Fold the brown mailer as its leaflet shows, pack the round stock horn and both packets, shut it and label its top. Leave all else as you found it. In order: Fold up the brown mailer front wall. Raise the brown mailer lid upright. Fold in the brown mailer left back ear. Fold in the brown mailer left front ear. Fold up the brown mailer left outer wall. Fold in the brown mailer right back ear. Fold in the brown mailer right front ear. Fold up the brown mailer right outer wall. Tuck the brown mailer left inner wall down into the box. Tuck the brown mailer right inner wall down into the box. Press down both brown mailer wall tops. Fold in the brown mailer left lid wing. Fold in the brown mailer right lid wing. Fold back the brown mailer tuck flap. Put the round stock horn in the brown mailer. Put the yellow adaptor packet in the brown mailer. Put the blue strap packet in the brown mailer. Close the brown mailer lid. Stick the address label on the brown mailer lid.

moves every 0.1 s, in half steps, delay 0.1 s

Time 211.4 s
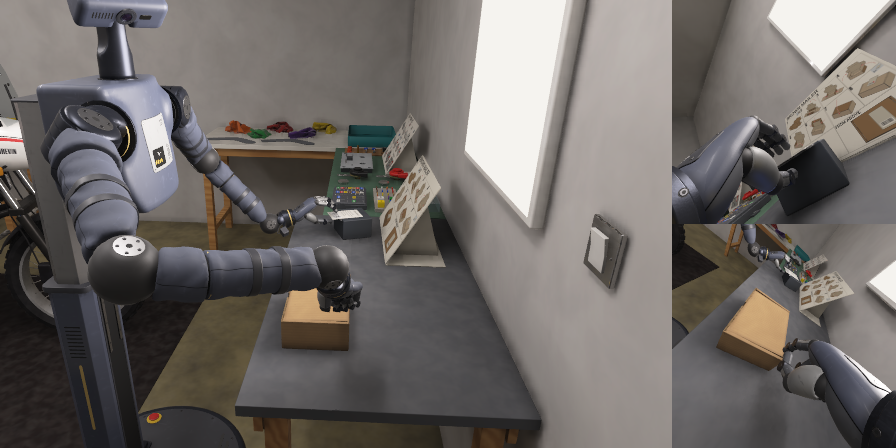C522 R501634459502600508521491597000t533578595i529610621m505540564r490537559l478537555e429574395 L498649652588540526461591489029t515475625i521431626m504431626r488430621l473428610e393596637

hold
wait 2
L499498502
L497498501
hold
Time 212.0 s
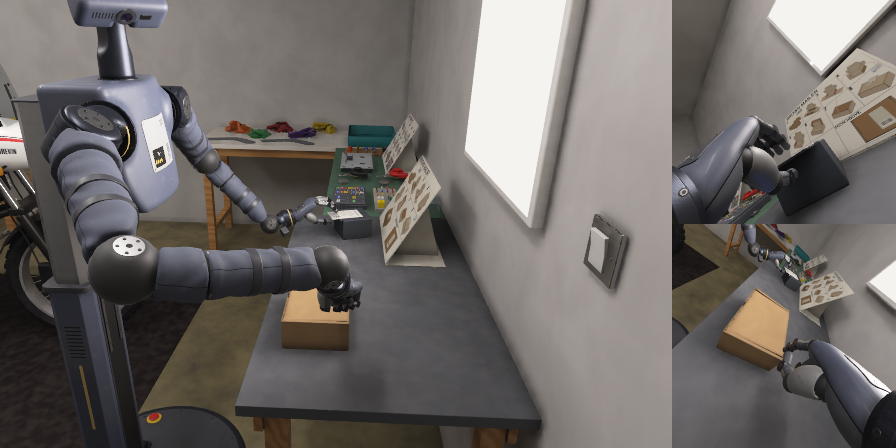C522 R501634459502600508521491597000t533578595i529610621m505540564r490537559l478537555e429574395 L498649652588541526461591489029t515475625i521431626m504431626r488430621l473428610e393596637

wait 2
Lt500493500i500506500m500506500r500505500l500505500
hold
Li500506500m500506500r500505500l500505500
Lt500495500i500507500m500506500r500505500l500506500
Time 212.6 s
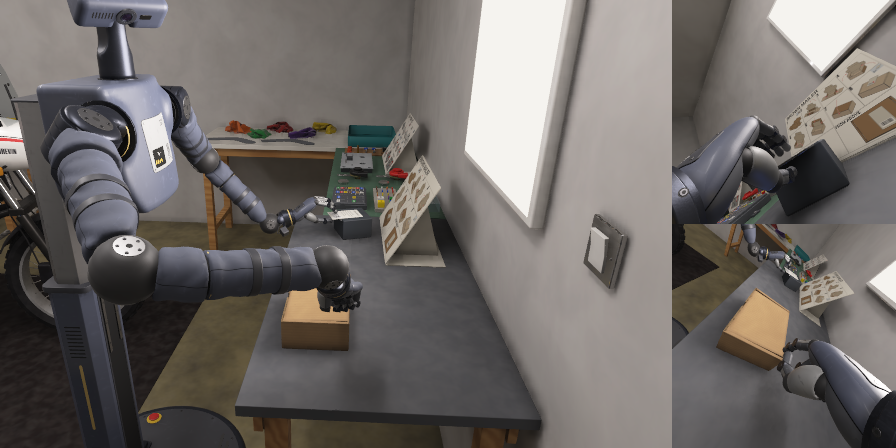C522 R501634459502600508521491597000t533578595i529610621m505540564r490537559l478537555e429574395 L498649652588540526461591489021t515471625i521435626m504435626r488434621l472432610e392596637

Lt500495500i500506500m500506500r500505500l500506500
Lt500495500i500507500m500506500r500505500l500506500
Lt500495500i500507500m500506500r500505500l500506500
Lt500495500i500507500m500506500r500505500l500506500
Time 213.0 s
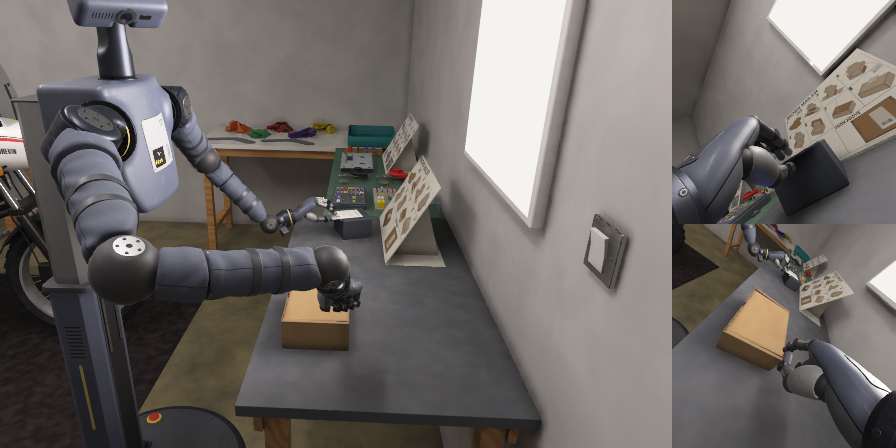C522 R501634459502600508521491597000t533578595i529610621m505540564r490537559l478537555e429574395 L498649652588540526461591489008t515465625i521442626m504442626r488439622l472438610e392596637

Lt500495499m500506499r500505500l500506500
Lt500494500i500503499m500501499r500505500l500505499
Lt501492497i500507497m500503498r500509500l500507499
Lt502484494i499511496m500505498
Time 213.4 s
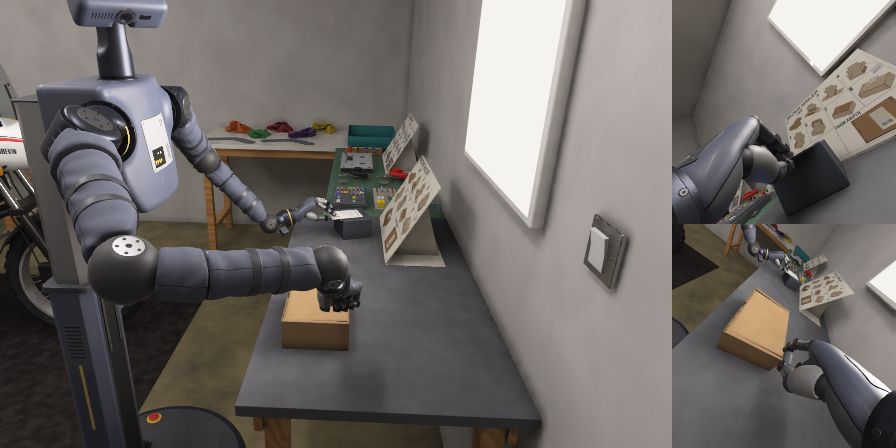C522 R501634459502600508521491597000t533578595i529610621m505540564r490537559l478537555e429574395 L498649652588540526461592489000t515462625i521447626m504447626r488445622l472446610e392596637

Lt502479490i499515494m500507496
Lr501504498
Lt502479491i498514494m500507497r501505498
R491498516489506505500 L497500498499500502500m500506498
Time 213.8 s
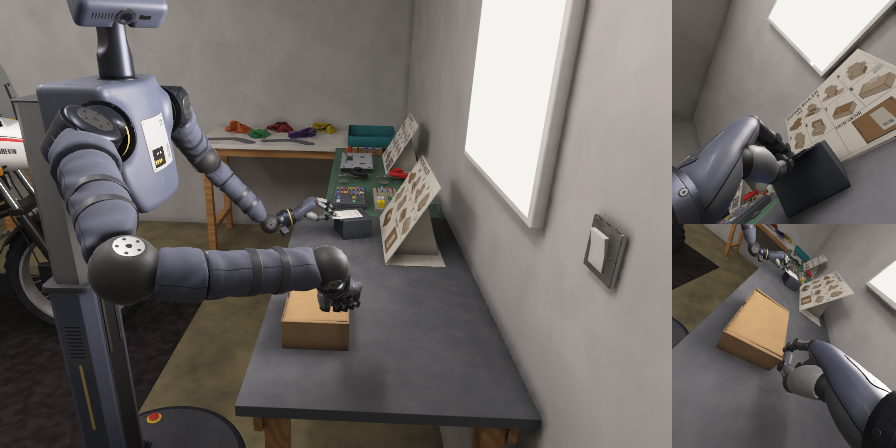C522 R501634459502600508521491597000t533578595i529610621m505540564r490537559l478537555e429574395 L498649652588540526462592489000t515460624i523448626m504448625r487450623l472451609e393596637

R480498544472514510500 L492494497
R478498550470516509500 L486484495
R487496530483510503500 L476474493
L470456494
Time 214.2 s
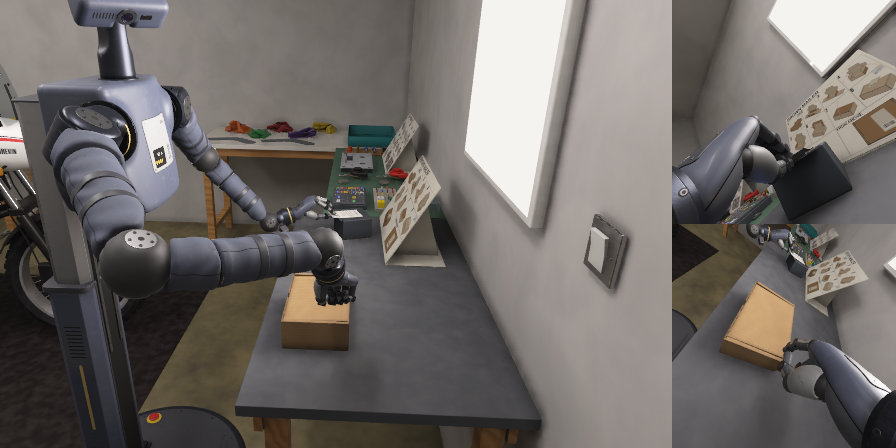C522 R498634465498600494529507596000t533578595i529610621m505540564r490537559l478537555e433571397 L498647652587541526461591489000t515460624i520449626m503449625r487450623l472451609e391594639

L468440490
L475420487
L485400487
L494406462500502500500
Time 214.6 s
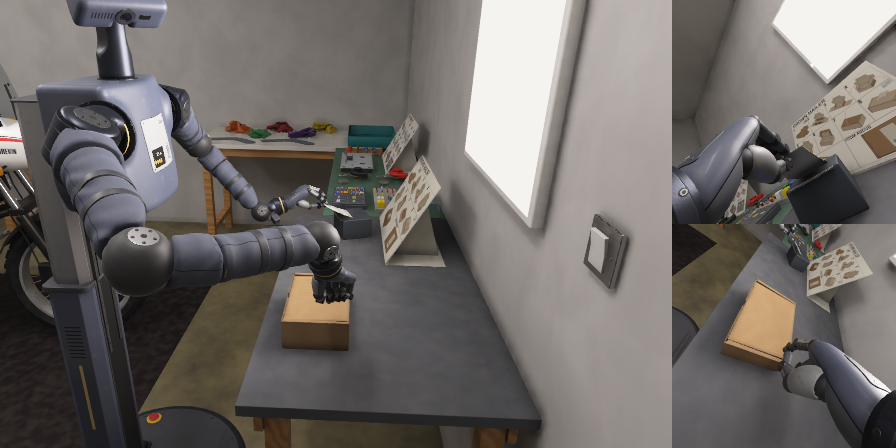C522 R497634466497600492530509595000t533578595i529610621m505540564r490537559l478537555e433571397 L491635650587541526461591489000t514458624i520448626m503448626r488454621l472451609e385582646

R500500500 L501436421500506500500t503482492
L504468391501510498500
L508488379501510498500
L509498378498510499500
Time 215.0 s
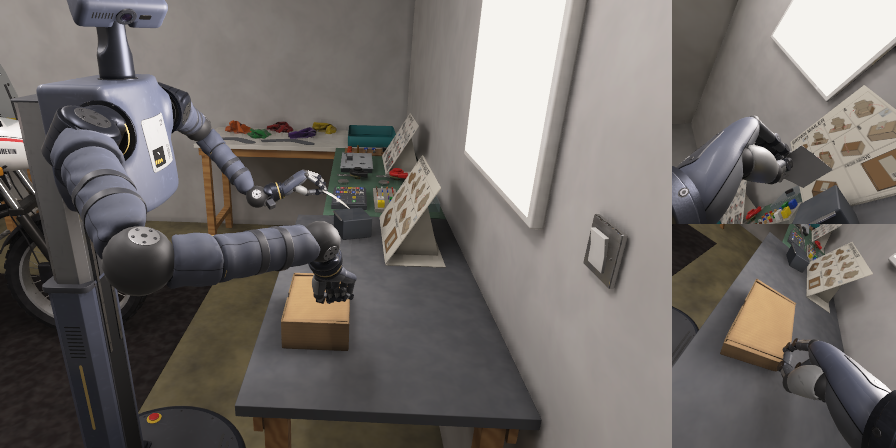C522 R497634466497600492530509595000t533578595i529610621m505540564r490537559l478537555e433571397 L490621638588541524460591490000t514458623i520448626m503448626r488454621l472451609e384572650

L509500378498512499500e504560473
L508498379500512500500
L507498376500512500500
L506498378500512500500
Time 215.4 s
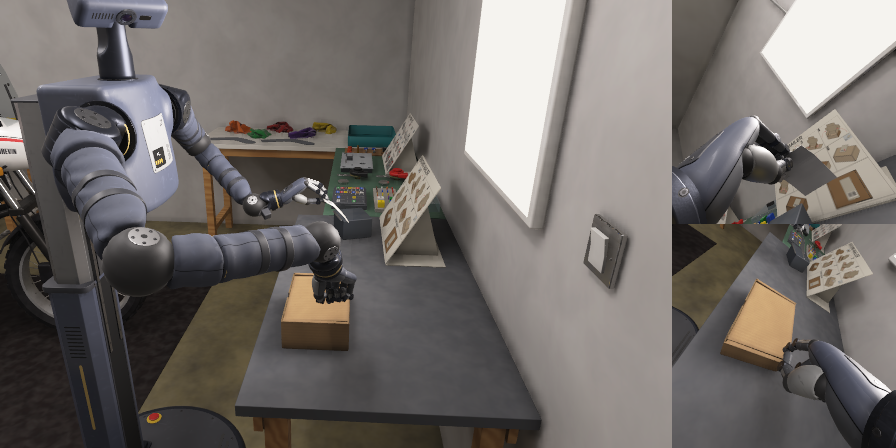C522 R497634466497600492530509595000t533578595i529610621m505540564r490537559l478537555e433571397 L492620609590541517460591493000t514458623i520448626m503448626r488454621l472451609e385585644

L504498377500512500500
L500500379500510500500
L493500379500510500500t502482493m501507496e515562442
L487500377500510500500e515556442
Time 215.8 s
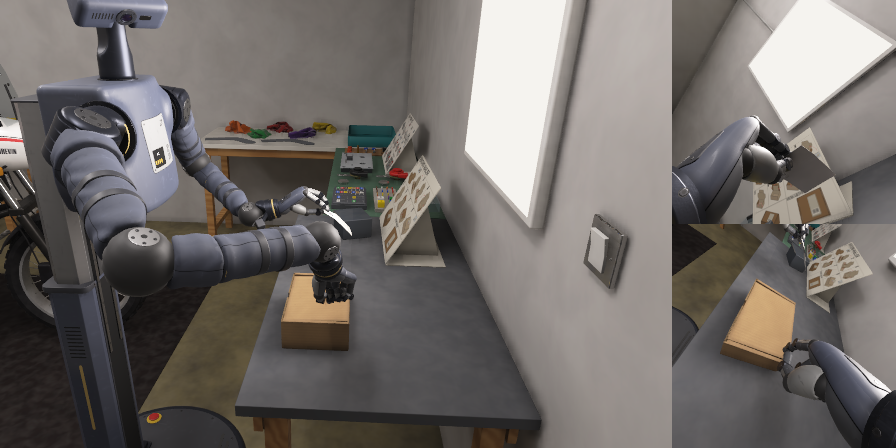C522 R497634466497600492530509595000t533578595i529610621m505540564r490537559l478537555e433571397 L493620582591541510459591496000t514458623i520448626m503448626r488454621l472451609e386601633

L484500378500510500500
L481500378500510500500
L480500380498512499500
L482502381498510499500
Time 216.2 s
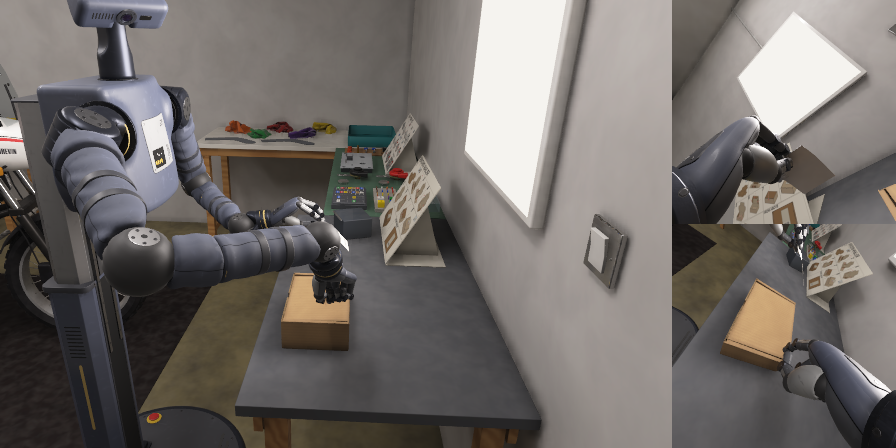C522 R497634466497600492530509595000t533578595i529610621m505540564r490537559l478537555e433571397 L490620559591541505459591499000t514458624i520448626m503448625r488454621l472451609e389613619

L485502383500510500500
L488506390500508500500
L492512402500506500500e517526429
L495518415e519520433
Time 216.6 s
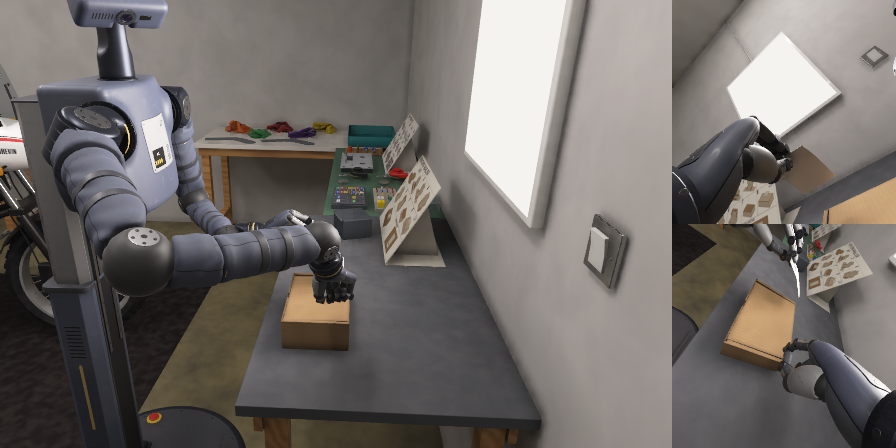C522 R497634466497600492530509595000t533578595i529610621m505540564r490537559l478537555e433571397 L487620531591540498460591502000t514458624i520448626m503448625r488454621l472451609e391622602

L499522424
L501524428
L502524426
L502518443
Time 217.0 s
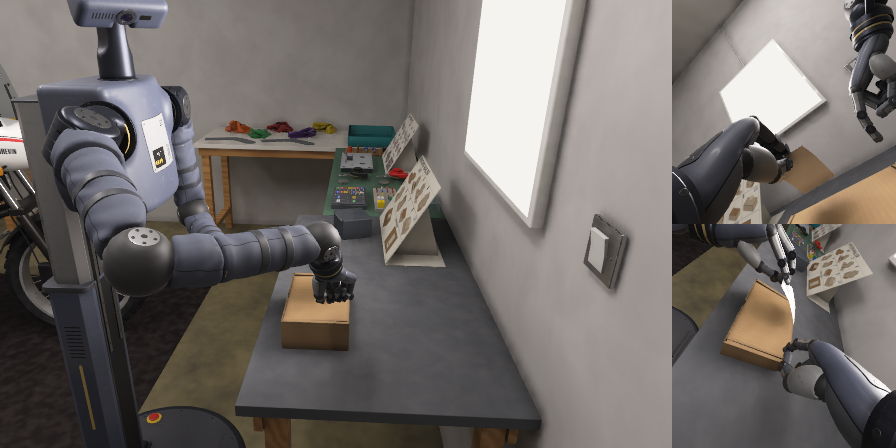C522 R497634466497600492530509595000t533578595i529610621m505540564r490537559l478537555e433571397 L486624515591540497460591502000t514458624i520448626m503448625r488454621l472451609e394626587

L500510471
hold
hold
hold
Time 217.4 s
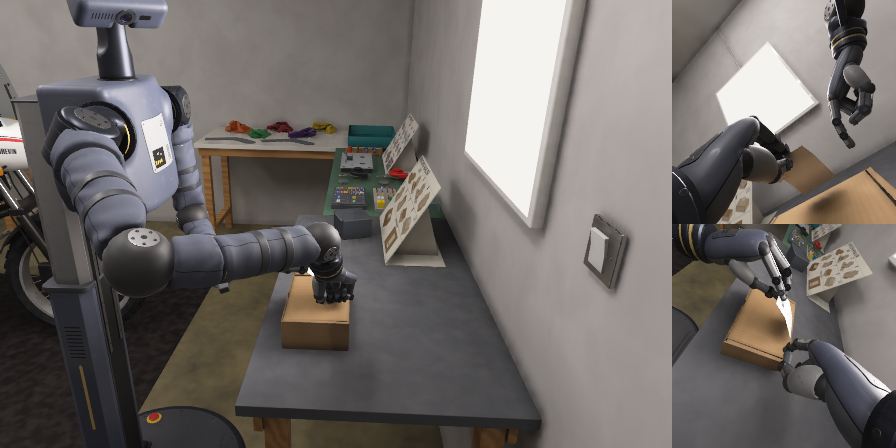C522 R497634466497600492530509595000t533578595i529610621m505540564r490537559l478537555e433571397 L486627505591540497460591502000t514458624i520448626m503448625r488454621l472451609e396626580

hold
R499498519 L498516503
R499496540 L494532505t501482492i500514494
R501496552 L487536505
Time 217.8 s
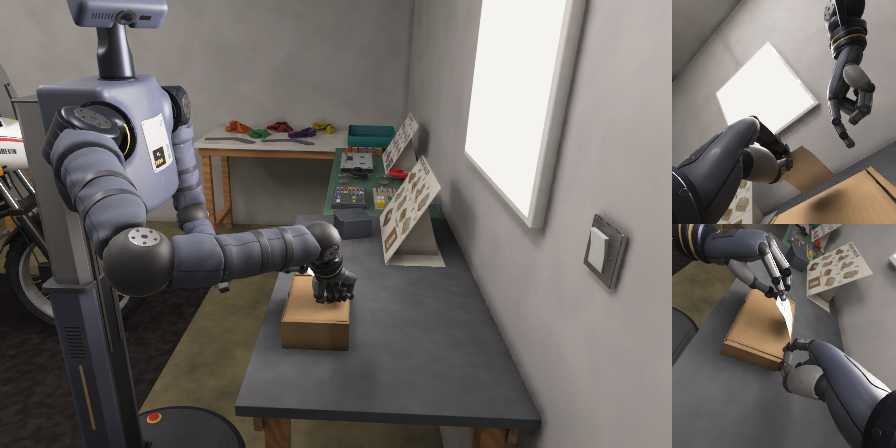C522 R497634467497600492530509595000t533578595i529610621m505540564r490537559l478537555e434571397 L486628506591540497460591502000t514458624i520448626m503448625r488454621l472451609e396626581

R501498552 L482534505
R499502550 L480534501
R496506548 L479534498
R496516548 L481534499
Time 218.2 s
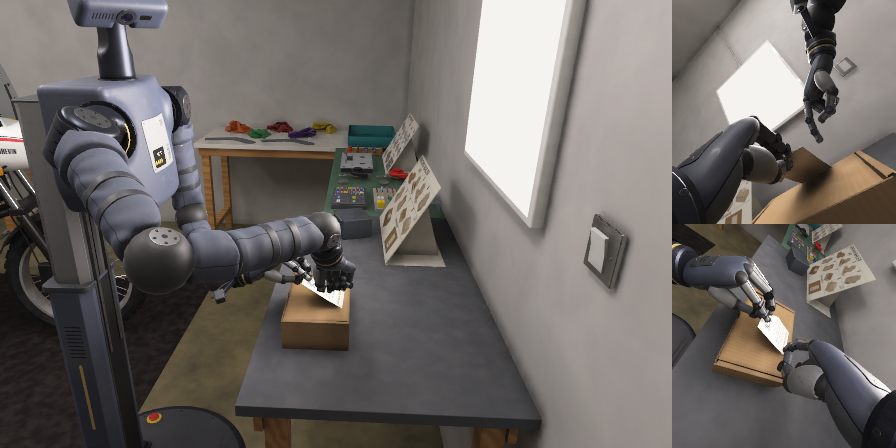C522 R497634478497600492530509595000t533578595i529610621m505540564r490537559l478537555e439573402 L483636507591540497460591502000t515459624i522449626m503448625r488454621l472451609e394626581

R496524545 L484534501
R495530540e516512523 L492522502
R496532531
R496530519
